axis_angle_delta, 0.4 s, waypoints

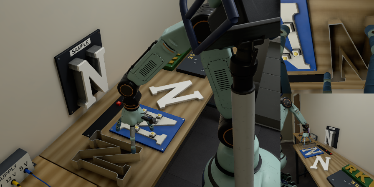R 347 36 951, 0 1 -100, 62 78 0, 142, tips 0 -82 147, 71 41 147, -70 41 147. Base. Camera -49 793 1798, 34 -72 -60, -92 -39 -5

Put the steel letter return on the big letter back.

position: 0.9 5.9 -0.9; rotation: 0.00 -0.02 1.00 26.0; thumb: 0.0 0.1 0.0; index: 0.0 0.0 0.0; middle: 0.0 0.0 0.0
base: 0.0 0.0 0.0
